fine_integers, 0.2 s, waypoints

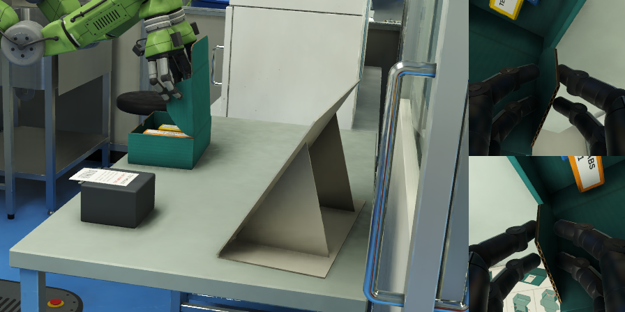R 556 -109 976, 34 -11 -93, 37 93 3, 11, tips 19 -13 146, 18 15 146, -18 15 147, -18 -15 146. L 543 103 976, 34 14 -93, -48 88 -4, 12, tips 19 13 146, 18 -14 146, -18 -16 147, -18 14 147. Base. Camera 1011 -1759 1342, -18 94 -29, 98 20 6
55623,-10905,97570,5338,27228,-545,1129,1865,-1270,14618,1842,1459,14636,-1842,1536,14655,-1842,-1455,14629,54344,10297,97585,-6957,26828,775,1163,1871,1319,14590,1842,-1444,14630,-1842,-1591,14708,-1842,1421,14672,0,0,0

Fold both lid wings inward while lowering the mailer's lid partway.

54217,-10919,96686,5691,25784,-134,1056,1775,-1127,14570,1842,1492,14647,-1842,1122,14507,-1842,-1479,14625,52959,10163,96681,-7151,25360,453,983,1881,1060,14512,1842,-1476,14642,-1842,-810,14507,-1842,1434,14606,-8,21,3
